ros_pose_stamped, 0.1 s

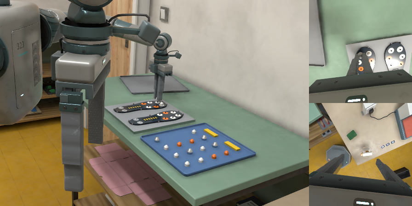R 393 -455 321, 0 0 -100, 0 -100 0, 128. L 479 610 44, 0 0 -100, 57 -82 0, 15. Base. Camera 503 -921 595, -2 93 -36, 100 5 7
right_pose: {position: {x: 0.3934, y: -0.4547, z: 0.3212}, orientation: {x: -1.000, y: 0.000, z: 0.001, w: 0.001}}
right_gripper: {position: 0.1280}
left_pose: {position: {x: 0.4788, y: 0.6102, z: 0.0444}, orientation: {x: -0.955, y: -0.297, z: 0.002, w: 0.001}}
left_gripper: {position: 0.0149}
base: {forward: 0.0000, left: 0.0000, turn_left: 0.000}

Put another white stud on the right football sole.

right_pose: {position: {x: 0.3935, y: -0.4547, z: 0.3212}, orientation: {x: -1.000, y: 0.000, z: 0.001, w: 0.001}}
left_pose: {position: {x: 0.4789, y: 0.6101, z: 0.0342}, orientation: {x: -0.955, y: -0.297, z: 0.001, w: 0.002}}
left_gripper: {position: 0.0000}
base: {forward: -0.0001, left: 0.0001, turn_left: 0.000}
